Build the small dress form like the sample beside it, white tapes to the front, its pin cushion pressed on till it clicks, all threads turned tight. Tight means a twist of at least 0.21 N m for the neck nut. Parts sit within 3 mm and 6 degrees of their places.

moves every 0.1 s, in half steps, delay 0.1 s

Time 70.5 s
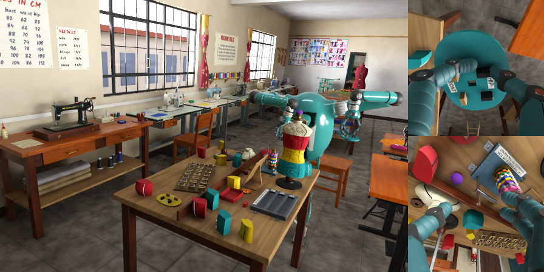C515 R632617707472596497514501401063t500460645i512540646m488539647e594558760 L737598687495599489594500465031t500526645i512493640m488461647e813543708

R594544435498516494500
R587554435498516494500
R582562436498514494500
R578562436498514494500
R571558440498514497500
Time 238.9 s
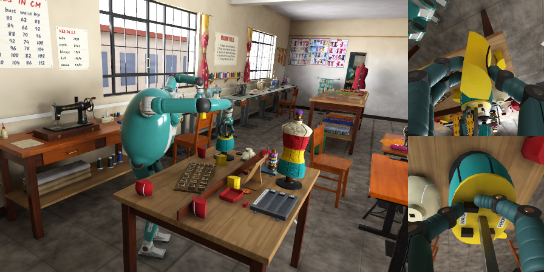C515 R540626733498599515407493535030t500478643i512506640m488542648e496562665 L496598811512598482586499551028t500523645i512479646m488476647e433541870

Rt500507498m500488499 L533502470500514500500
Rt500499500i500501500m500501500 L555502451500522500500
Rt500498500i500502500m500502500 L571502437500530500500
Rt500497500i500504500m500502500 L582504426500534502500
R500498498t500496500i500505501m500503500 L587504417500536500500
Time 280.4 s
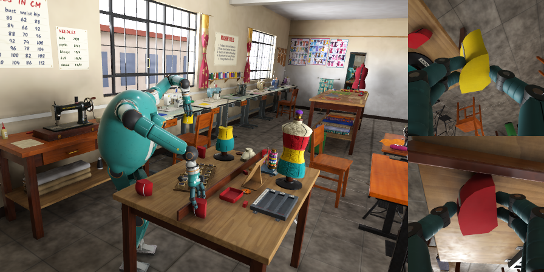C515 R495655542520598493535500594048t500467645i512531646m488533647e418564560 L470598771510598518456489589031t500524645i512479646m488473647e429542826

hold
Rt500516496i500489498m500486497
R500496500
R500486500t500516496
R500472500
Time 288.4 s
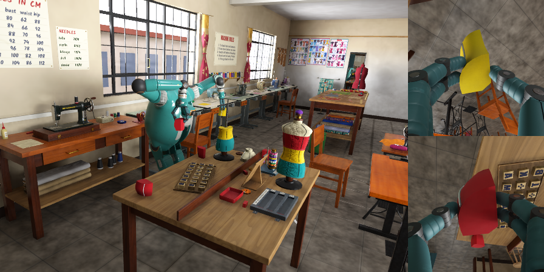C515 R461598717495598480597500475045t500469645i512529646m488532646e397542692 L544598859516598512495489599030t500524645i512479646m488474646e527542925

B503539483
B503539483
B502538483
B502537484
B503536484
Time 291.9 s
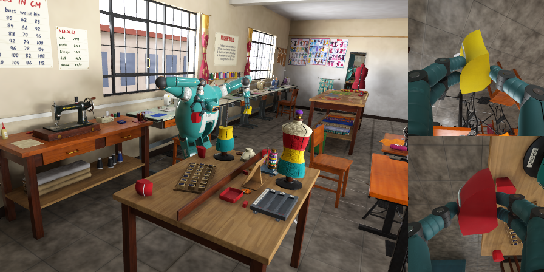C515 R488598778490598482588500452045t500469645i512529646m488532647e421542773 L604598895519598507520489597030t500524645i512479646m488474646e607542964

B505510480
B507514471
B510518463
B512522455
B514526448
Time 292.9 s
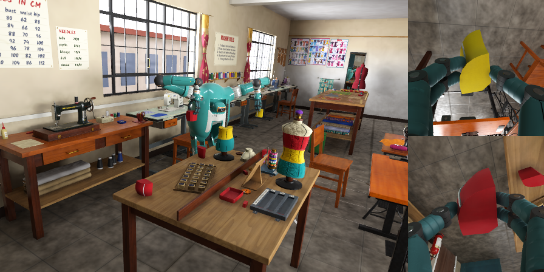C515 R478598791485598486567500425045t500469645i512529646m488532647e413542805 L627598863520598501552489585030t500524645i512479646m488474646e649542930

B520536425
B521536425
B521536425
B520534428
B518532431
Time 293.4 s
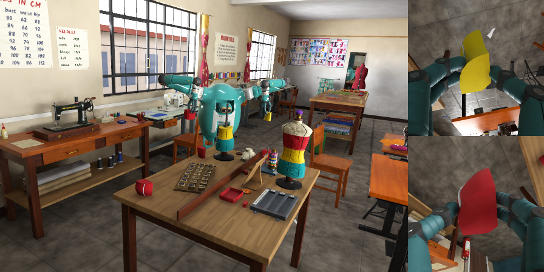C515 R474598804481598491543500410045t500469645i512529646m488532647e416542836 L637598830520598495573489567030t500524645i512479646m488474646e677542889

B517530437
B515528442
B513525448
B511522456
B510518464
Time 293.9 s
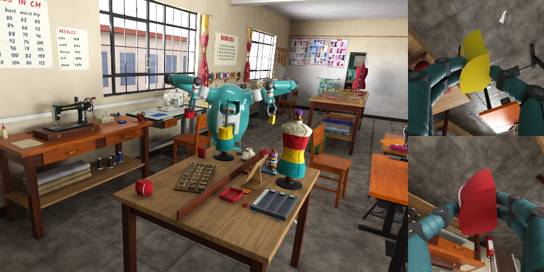C515 R474598814480598496522500402045t500469645i512529646m488532647e424542860 L638598804518598491586489549030t500524645i512479646m488474646e691542851

B507514472
B504509481
B502504491
hold
hold
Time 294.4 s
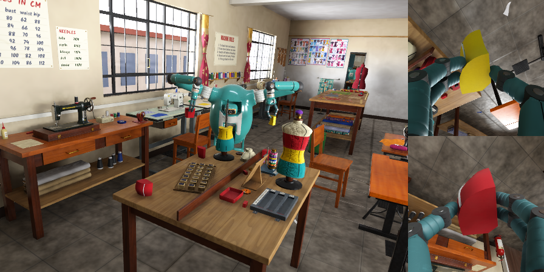C515 R474598818479598497514500401045t500469645i512529646m488532647e429542869 L637598795517598490590489542030t500524645i512479646m488474646e694542835

hold
hold
L498500500
L481500497500506500500
L460502491500512500500
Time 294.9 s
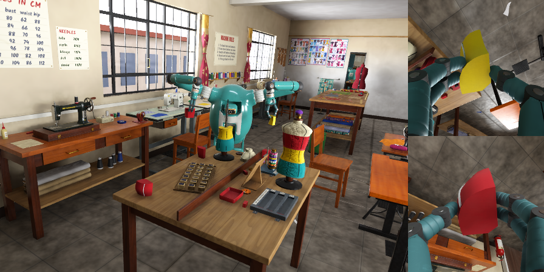C515 R474598818479598497514500401045t500469645i512529646m488532647e429542868 L637598796517598489590489542030t500525645i512479646m488474646e694542835

L435504485500520500500
L412504480500528500500
L396504478498534500500
L388506477498536502500e417494400
L384506476500536502500e408494406
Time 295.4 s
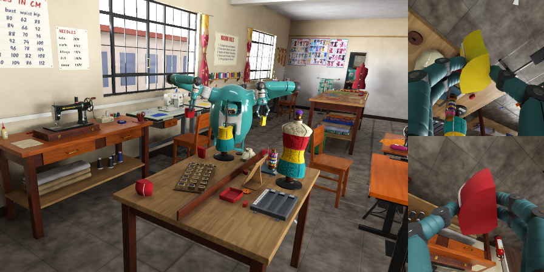C515 R474598818479598497514500401045t500469645i512529646m488532647e429542868 L615599791514598485598489519030t500525645i512479646m488474646e682541814

L386506476500536500500
L384506476498536502500
L384504476498536502500
L384504476500538502500
L386506476500538502500e401506459
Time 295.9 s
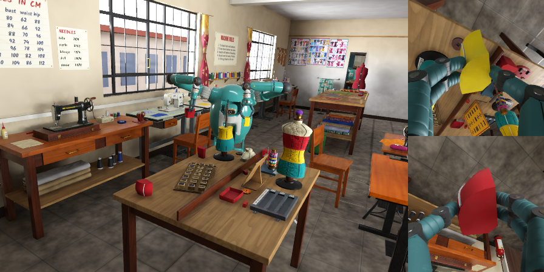C515 R474598818479598497514500401045t500469645i512529646m488532647e429542868 L583601784508598481598489485030t500525645i512479646m488474646e655542792

L386506476498538502500e403506469
L388506475498538502500e406510477
L387504469498544502500e409514482
L392506463498548502500e415518486
L412502446500542502500e432516491
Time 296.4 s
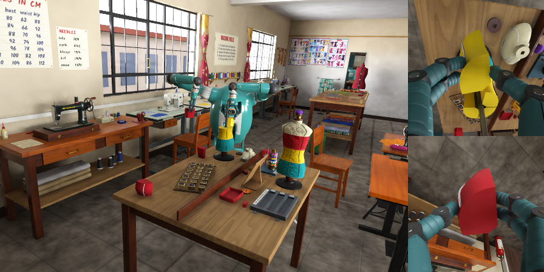C515 R474598818479598497514500401045t500469645i512529646m488532647e429541868 L552602776500598480586490449030t500525645i512479646m488474646e629544784

L436500432500530502500
L470500429498520502500
L499506436498514502500
L511512448
L511514462
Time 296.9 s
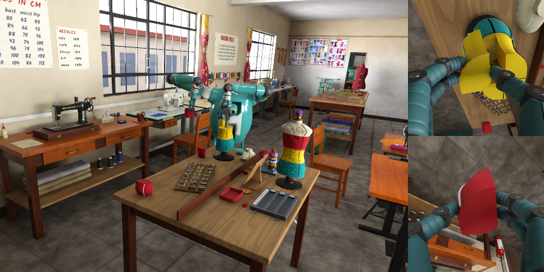C515 R474598818480598497514500401045t500469645i512529646m488532647e429542868 L541604759494598481572491431030t500525645i512479646m488474646e617549782

L505510479
hold
hold
hold
L502500500
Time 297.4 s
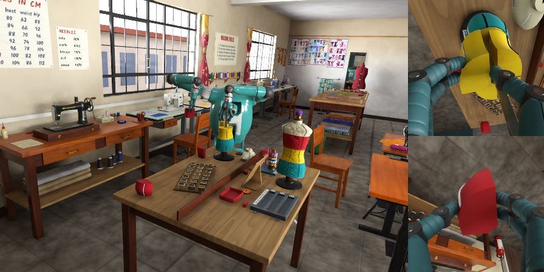C515 R474598818480598497514500401045t500469645i512529646m488532647e429542868 L542605755494598480572491431030t500525645i512479646m488474646e618551781

L501502496
L501504492500500498500i500509497m500516496
L501504492
L503504492500500498500
L503504492
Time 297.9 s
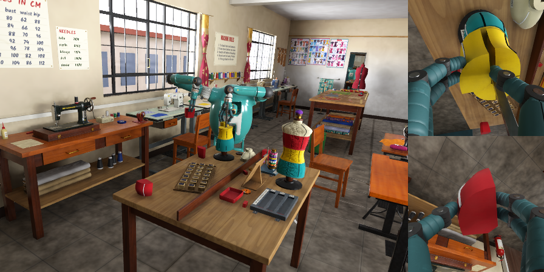C515 R474598818480598497514500401045t500469645i512529646m488532647e429542868 L542606754495598480572490431030t500524645i512480645m488474647e618551781

L503504492
L503504492500500498500
L503504492
L501504492
Rm500485496 L501506494
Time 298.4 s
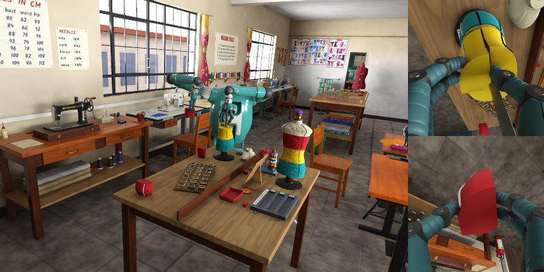C515 R474598818480598497514500401045t500469645i512529646m488532647e429542868 L543607751496598480572489431030t500524645i512480645m488474647e617552781

L501508496
L500508500
L500506500
hold
hold
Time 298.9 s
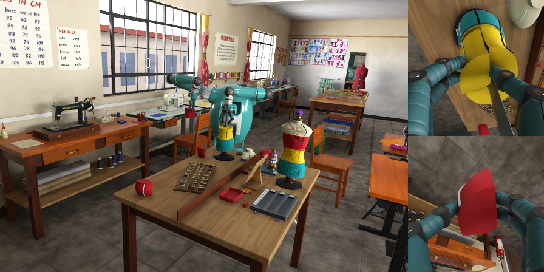C515 R474598818480598497514500401045t500469645i512529646m488532646e429542868 L543609751496598480572489431030t500524645i512480645m488474647e617553781

Lt500493498i500504499m500508498
Lt500501500i500501500m500501500
Lt500501500i500498500m500499500
Lt500502500i500497500m500497500
Lt500503500i500496500m500496500
Lt500505500i500494500m500496500
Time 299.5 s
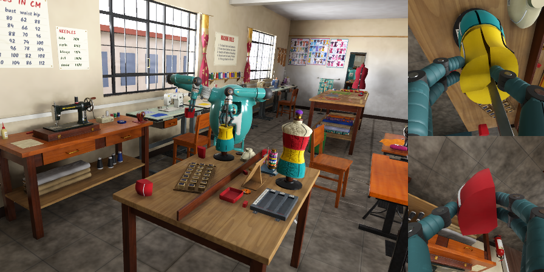C515 R474598818480598497514500401045t500469645i512529646m488532646e429542868 L543609751496598480572489431035t500527645i512477646m488471647e617553781

Li500494501m500498500
Lm500500499
hold
Li500498500m500501500
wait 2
L503482504
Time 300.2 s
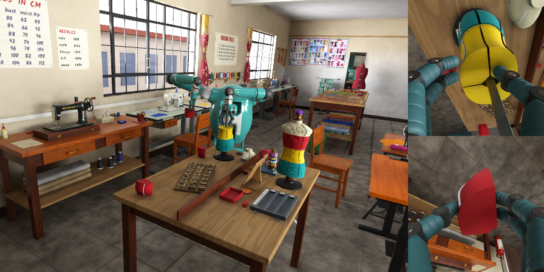C515 R474598818480598497514500401045t500469645i512529646m488532646e429542868 L543609751496598480572489431044t500531645i512470647m488470647e617553781

L509464507502498498500t500504500i500496500m500496500
L529454506502490498500t500510500i500490500m500490500
L551456503500482500500i500491500e542468508
L578460497500470502500e564470509
L600466492502462502500e581478513
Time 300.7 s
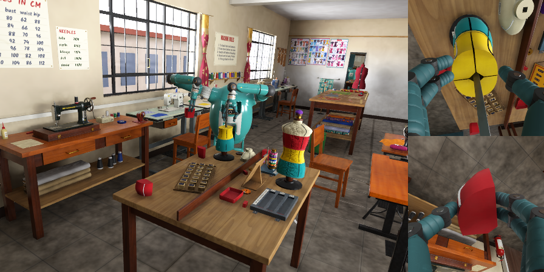C515 R474598818480598497514500401045t500469645i512529646m488532646e429542868 L551599752498598480578489439061t500540645i512462647m488462647e622548782

L613482486504456501500e587490514
L614496480504456501500e587498518
L610524475505452503500e581512517
L605542469503448504500
L596558466502450502500
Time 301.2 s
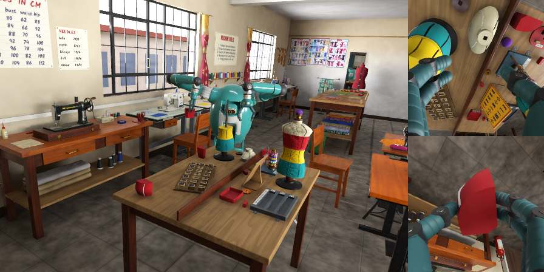C515 R474598818480598497514500401045t500469645i512529646m488532646e429542868 L581599747503599484597493477063t500541645i512461646m488460647e645546786

L590568465502452502500
L586576464500456502500
L584578464500458502500
L582580462501458504500e534532511
L582580462499456504500
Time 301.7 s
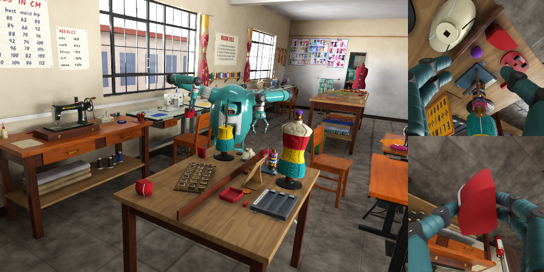C515 R474598818480598497514500401045t500469645i512529646m488532646e429542869 L605619738507599488598495519063t500541645i512460646m488460647e659555790

L580580463498458502500
L580580465498458502500
L582580464499458504500
L582578464499458504500
L574572465498462502500
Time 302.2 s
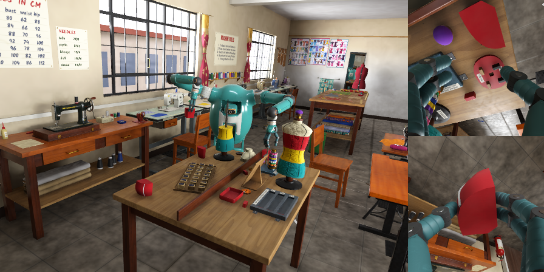C515 R474598818480598497514500401045t500469645i512529646m488532646e429542868 L628641728509599490582498557063t500541645i512460646m488460647e665565792

L565564471498466502500e496530499
L550550479498474502500
L532532485498482500500
L515518494
L506504497
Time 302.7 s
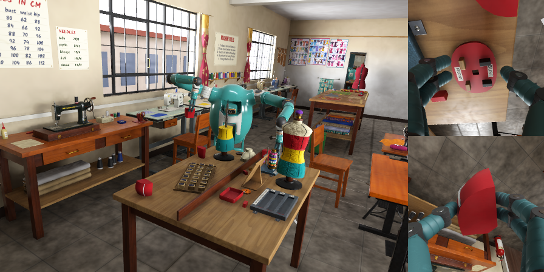C515 R474598818480598497514500401045t500469645i512529646m488532646e429541869 L642654722510599492566500575063t500541645i512460646m488460647e665574792

hold
hold
L500512498
L501524496500500502500
L501532494
L503532492498502502500
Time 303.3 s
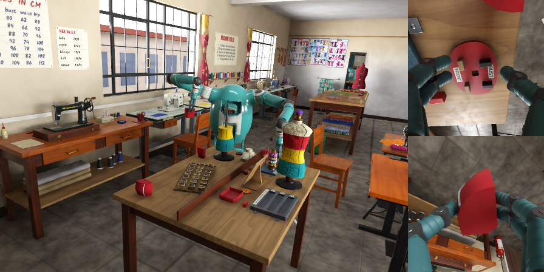C515 R474598818480598497514500401045t500469645i512529646m488532646e429541869 L642657721509599492566500575063t500541645i512460646m488460647e664576792

L503530495
L502526498
L502514498
hold
hold
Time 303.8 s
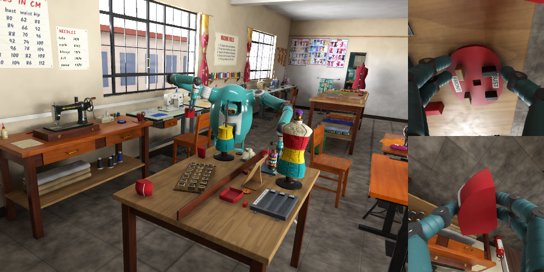C515 R474598818480598497514500401045t500469645i512529646m488532646e429541869 L643664720508599491567501575063t500541645i512460646m488460647e662580791

hold
L500502500500498498500
L500508500501498496500
L500508500501500496500
L500506500
Lt500495500m500505500
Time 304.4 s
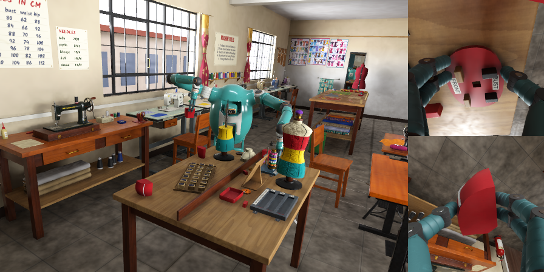C515 R474598818480598497514500401045t500469645i512529646m488532646e429541869 L643665720511599491566499575063t500541645i512460646m488460647e661581791

hold
Lt500495500m500505500
Lt500495500m500505500
L500502500t500501500m500505500
L500504500t500494499i500505500m500504499
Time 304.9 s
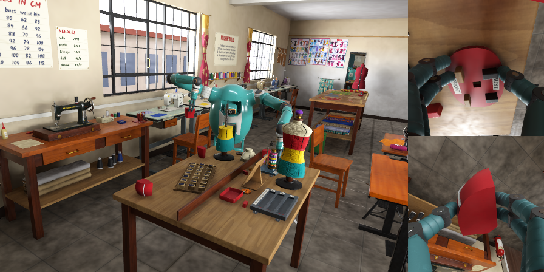C515 R474598818480598497514500401045t500469645i512529646m488532646e429541869 L643665720511599491566500575056t500536645i512460646m488465647e661581791

Lt500480495i500516498m500514497
Lt500467489i500525495m500523494
Lt500464487i500529493m500525493
Lt500464486i500531492m500526492
Lt500465487i500532492
Li500531492
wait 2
L502506498t500466488m500525493
L502510498
L502514498
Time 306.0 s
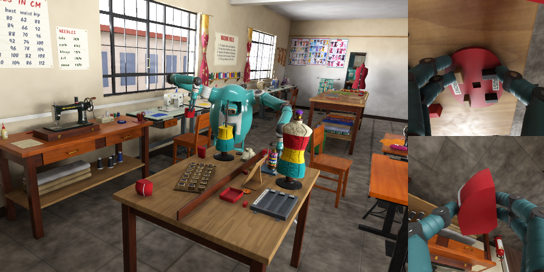C515 R474598818480598497514500401045t500469645i512529646m488532646e429541868 L643665720510599491566500575052t500534645i512461647m488468646e661581791

L502516498
hold
L502518498t500465487i500532492m500526492
hold
Li500530492
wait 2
L504504499
L504490499
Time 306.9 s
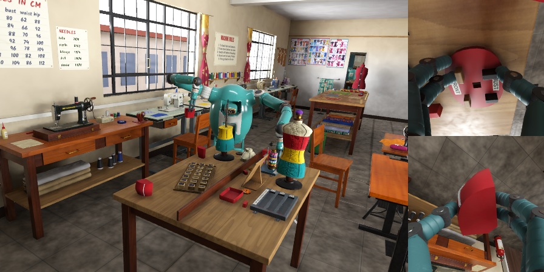C515 R474598818480598497514500401045t500469645i512529646m488532646e429541868 L643665720511599492566499575052t500534645i512461646m488469646e660581790

L502468498
L500448498
L498452500
L500466502
L500486500
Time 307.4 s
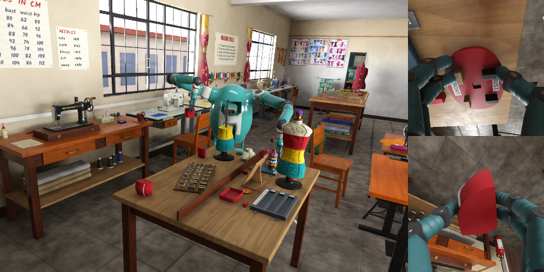C515 R474597818479598497514500401045t500469645i512529646m488532646e429541869 L643657720511599491566500575051t500533645i512461646m488468646e663577791

L500496500
L500500500
hold
L500498502500502498500
L506488513500514498500
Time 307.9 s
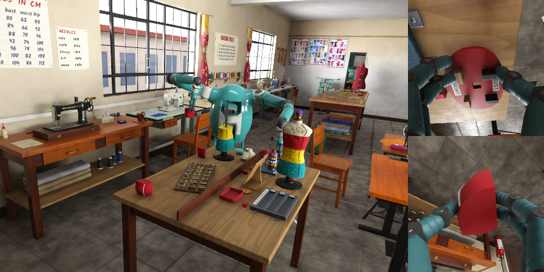C515 R474598818480598497514500401045t500469645i512529646m488532646e429541869 L643655720511599491566500575051t500533645i512461646m488468646e663576791

L514472528500528500500
L521454548500546500500
L527440565500562500500
L523426580500570500500e577440572
L514424587502572500500e567438575
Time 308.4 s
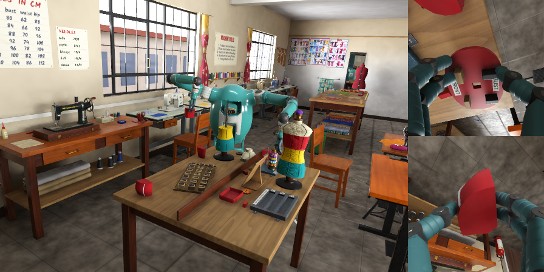C515 R474598818480598497514500401045t500469645i512529646m488532646e429541869 L647645729508599488587499549051t500533645i512461646m488468646e676568801

L503426593502580500500e557446577
L495432594502588500500e549452580
L487430595500592500500
L481432598502594500500
L478432600502592500500
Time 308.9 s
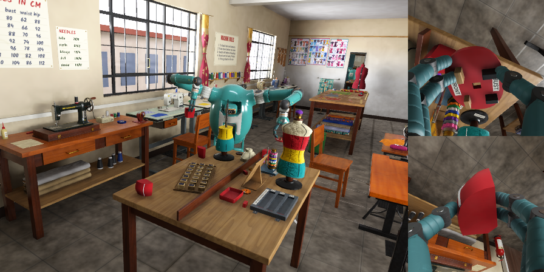C515 R474598818480598497514500401045t500469645i512529646m488532646e429542869 L647626754498599485597499476051t500533645i512461646m488468646e691553822

L475434598502588500500
L473436597502584500500
L473434597502584500500
L474438590502580500500
L477446580502572500500
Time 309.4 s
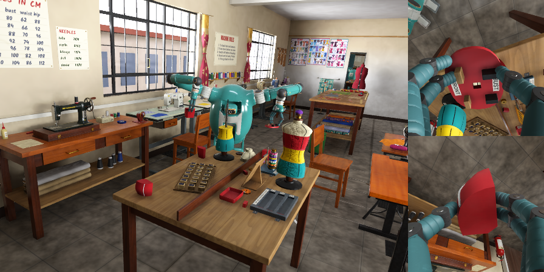C515 R474598818480598497514500401045t500469645i512529646m488532646e429542868 L640608781489599492548498413051t500533645i512461646m488468646e696545841

L484460559502552500500
L489472540502534500500
L493486519502518502500
hold
hold
